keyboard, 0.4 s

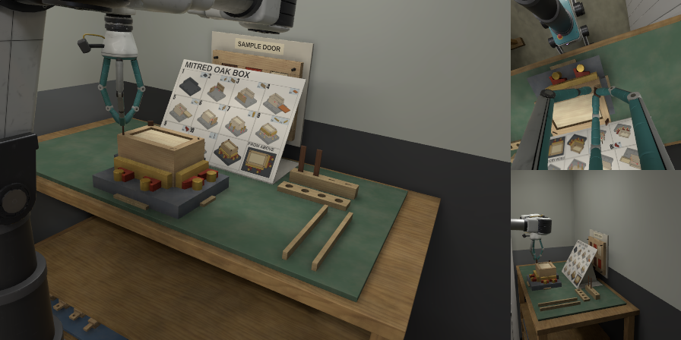R -300 280 929, -1 100 -2, -25 1 97, 8, tips 0 -17 199, 6 3 200, -6 3 200. Base. Camera 456, 3 39 92, 100 -8 0

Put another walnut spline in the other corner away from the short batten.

> f17 x8
